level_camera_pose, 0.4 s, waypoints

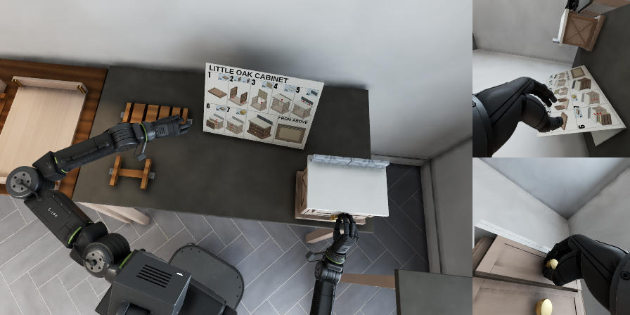R 358 1038 163, 9 0 100, 37 -93 -3, 5, tips 14 32 102, 20 48 103, 5 51 103, -8 34 54, -18 32 49. L -176 966 455, 35 71 61, -93 35 12, 28, tips 13 -19 104, 20 -59 105, 5 -60 106, -8 -34 55, -18 -33 50. Base. Camera 2087, 1 94 33, 100 -1 0
R589759291509500600537407497005t500500500i500500500m500500500r500500500l500500500 L456742364535571561407535512028t500500500i500500500m500500500r500500500l500500500 B500500500

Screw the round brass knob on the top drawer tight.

R589759292510500600560420494000t506540470i496479489m498474484r500500497l501500497 Lt500501500m500499500r500499500l501500499
